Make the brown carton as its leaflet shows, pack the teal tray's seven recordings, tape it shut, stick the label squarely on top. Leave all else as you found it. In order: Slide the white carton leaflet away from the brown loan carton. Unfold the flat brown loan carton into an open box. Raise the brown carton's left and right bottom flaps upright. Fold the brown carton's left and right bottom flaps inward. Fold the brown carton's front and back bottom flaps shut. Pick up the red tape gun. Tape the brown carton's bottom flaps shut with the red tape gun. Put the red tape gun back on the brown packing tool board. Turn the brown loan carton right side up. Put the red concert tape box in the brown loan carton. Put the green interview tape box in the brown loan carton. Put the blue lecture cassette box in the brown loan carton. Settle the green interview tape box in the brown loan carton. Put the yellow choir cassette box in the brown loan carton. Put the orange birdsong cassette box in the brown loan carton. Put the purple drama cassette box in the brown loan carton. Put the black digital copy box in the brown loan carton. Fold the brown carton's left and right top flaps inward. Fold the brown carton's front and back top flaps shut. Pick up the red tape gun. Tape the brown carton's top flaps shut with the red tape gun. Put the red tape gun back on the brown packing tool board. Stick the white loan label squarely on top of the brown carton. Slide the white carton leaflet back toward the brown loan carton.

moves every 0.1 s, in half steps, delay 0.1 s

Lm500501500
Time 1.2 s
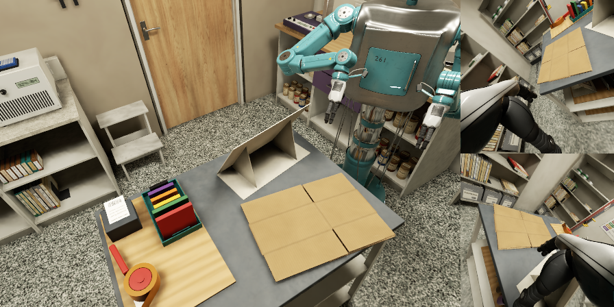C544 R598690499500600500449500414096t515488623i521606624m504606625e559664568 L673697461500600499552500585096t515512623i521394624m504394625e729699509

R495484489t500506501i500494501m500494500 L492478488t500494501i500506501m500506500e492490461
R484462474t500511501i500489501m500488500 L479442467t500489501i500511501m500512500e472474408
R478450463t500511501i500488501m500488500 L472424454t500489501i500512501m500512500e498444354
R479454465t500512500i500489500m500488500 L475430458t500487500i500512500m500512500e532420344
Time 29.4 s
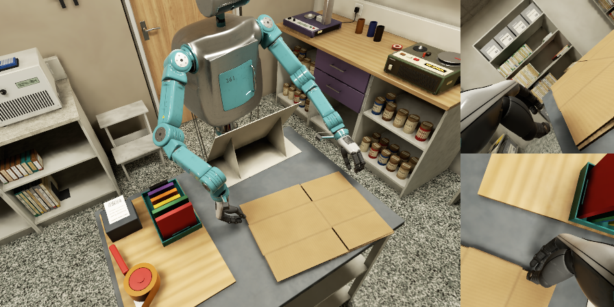C544 R494733402576565503435576498009t515535625i521558625m504559625e429677459 L615732458519587454465550579029t515476624i521431626m504431625e576683565

hold
R502516501 L494516500
R507530504 L489532497
R510536505 L486538496
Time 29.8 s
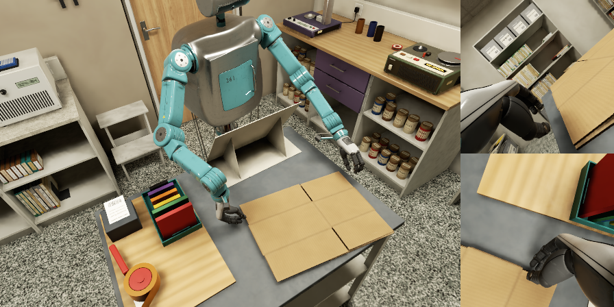C544 R495735403576565503435576498009t515535625i521558625m504559625e430677459 L614734458520587454466550579029t515476624i521431626m504431625e575684565

R512532505 L486532494
R514520506 L484520494
R514508506 L486508494500498500500
R517502507 L484500494
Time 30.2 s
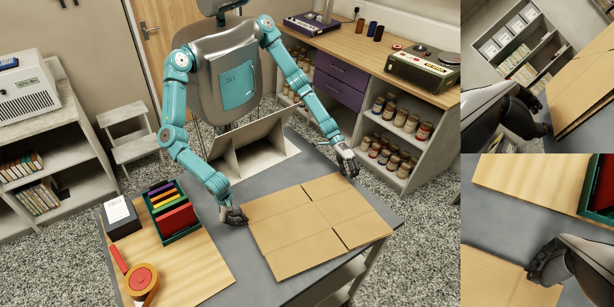C544 R497740404576565503435576497008t515535625i521558625m504558625e433679460 L611740457520587454466550579029t515476624i521431626m504431625e570685561

R516502506 L486502494
R514500504 L490500495
R509502503500500500500
R509502503 Lt505501501
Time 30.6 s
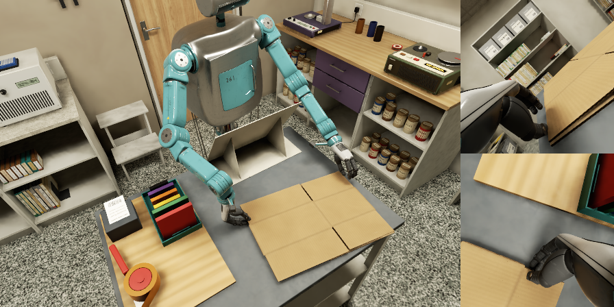C544 R499740404575566502434575497009t515535625i521558625m504559625e434679460 L609740456520587454465550579029t511475624i521431626m504431625e568686561

Lt507501501
hold
R505502503501498498500 L489502505500502500500t508501501
R501502502501494498500 L475502520500508500500t509502501
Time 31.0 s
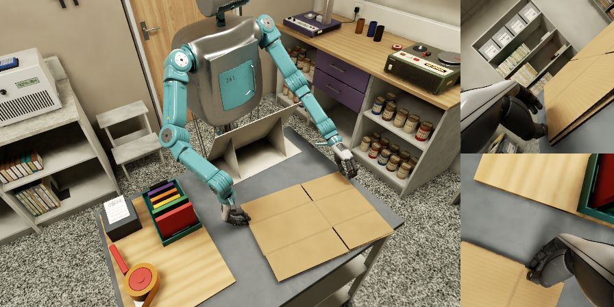C544 R499740404575566502434575497009t515535625i521558625m504559625e434679460 L609739456520587454465550579029t511475624i521431626m504431625e568686561

R497502503499490498500 L464504532500510500500t510502501
R492502502500488500500 L459506537499512502500t510504501
R492502502502488499500m499500501 L457506536499512502500t510505501
R494502502502490499500 L456506534499512502500t510505501
